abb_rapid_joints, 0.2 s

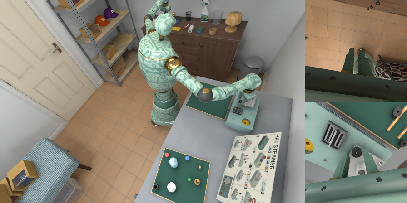R joints 99 85 -91 84 -126 110 149, 411 -584 124, 0 0 -100, 10 100 0, 32. L joints 77 84 -43 70 142 -152 -96, 364 659 233, -1 0 -100, 62 -78 -1, 11. Torso joints 328. Base. Camera -218 -971 1072, 4 58 -81, 92 -33 -19
T_ROB_R: MoveAbsJ [98.9,84.8,-90.9,83.8,-125.9,110.5,148.7], vmax, fine, tool0;
T_ROB_R: g_MoveTo 31.9;
T_ROB_L: MoveAbsJ [77.1,84.2,-43.3,69.8,141.5,-152.4,-95.8], vmax, fine, tool0;
T_ROB_L: g_MoveTo 10.8;
Set_torso [328.2];
Set_base [0.0,0.0,0.0];

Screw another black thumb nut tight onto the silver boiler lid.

T_ROB_R: MoveAbsJ [98.6,84.6,-90.5,83.7,-126.2,110.8,121.9], vmax, fine, tool0;
Set_base [-0.1,0.0,0.0];
